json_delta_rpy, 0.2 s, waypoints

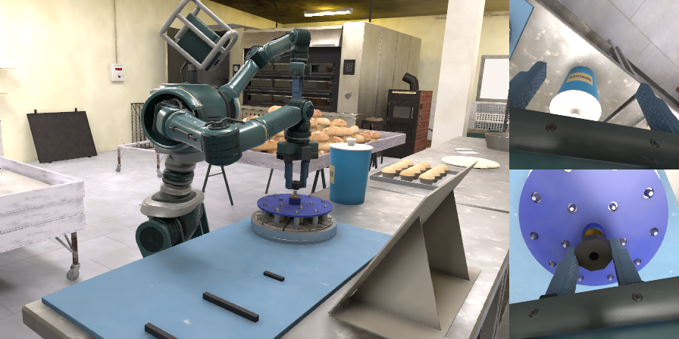R 414 -192 146, 0 0 -100, 76 65 0, 38. L 356 217 375, 0 0 -100, 0 100 0, 110. Base. Camera 540 -1359 436, -20 96 -21, 98 21 3

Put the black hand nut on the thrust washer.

{"right": {"position": {"x": 0.0, "y": 0.0, "z": -4.0}, "grip": 0.26}}
